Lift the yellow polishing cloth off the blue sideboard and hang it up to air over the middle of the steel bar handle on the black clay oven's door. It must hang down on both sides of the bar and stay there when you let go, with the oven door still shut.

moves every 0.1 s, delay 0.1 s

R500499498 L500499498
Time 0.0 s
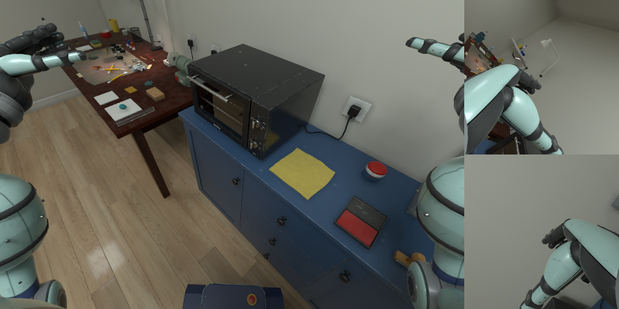C548 R591533344474495596596507527096t515488623i521606624m504606625r487607622e596609259 L427534345571486569571510430096t515512623i521394624m504394625r487393622e409616253

L503503498501502502500t500497501i500503501m500504500r500504500
L509509498501504506500t500493501i500507501m500507500r500507500
L516517498502507510500t500490501i500510501m500510500r500510500
R500499498 L523524497502510513500t500489500i500511500m500511500r500511500
L530530497503513517500t500489500i500510500m500511500r500511500
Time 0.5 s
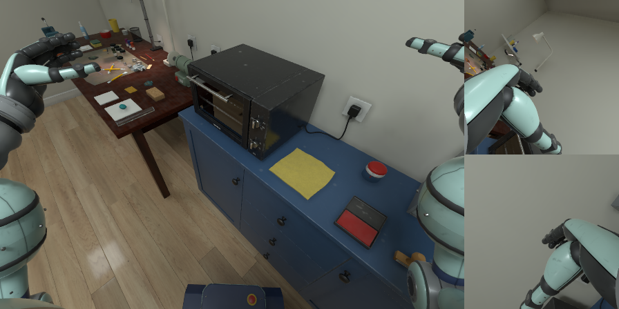C548 R591533344474495596596507527096t515488623i521606624m504606625r487607622e596609259 L435541344579495562561521424082t515502624i521405626m504404625r488404622e404615245

L535533498505515520500t500489500i500510500m500511500r500511500
L538535499506515522500t500489500i500510500m500511500r500511500
L539536500507515523500t500494500i500510500m500510500r500506500
L539535501508514523500t500496500i500504500m500505500r500505500
L539534502509513524500t500496500i500503500m500503500r500504500
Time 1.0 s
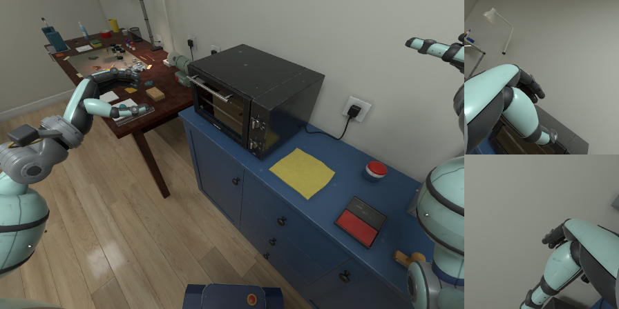C548 R591533344474495596596507527096t515488623i521606624m504606625r487607622e596609259 L456561344589523540525548416055t515489624i521420626m504419625r488417622e386604239

L540532502510513524500
L539531502511513523500t500492500i500506500m500503500
L539530502512513523500t499500500i500501500m500501500
L540529502512513523500t500495500i500503500m500502500
L541528503513512523500t500502500i500498500m500499500
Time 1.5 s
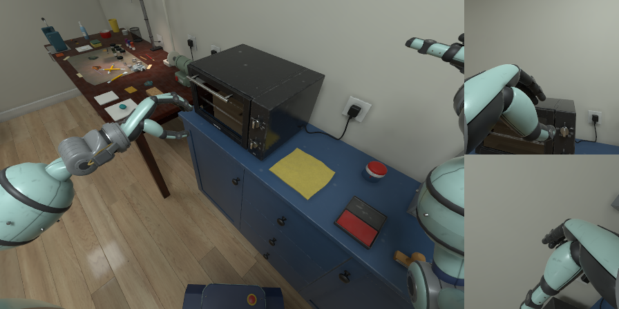C548 R591533344474495596596507527096t515488623i521606624m504606625r487607622e596609259 L477580345580553527480566428047t515484624i521423626m504422625r488420622e378591255

L541527503514511522500
L542526503514512522500m500499500
L543527503514512522500
L542526504515511522500
L543526504516511522500
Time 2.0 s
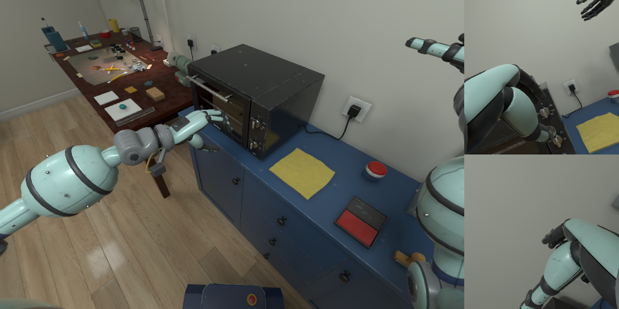C548 R591533344474495596596507527096t515488623i521606624m504606625r487607622e596609259 L498597348560575530440566455049t515485624i521421626m504421625r488420622e389590274

L543526504516511521500
L542526504516511521500
L543527505516511520500
L547530506515511519500
L549532507514510517500
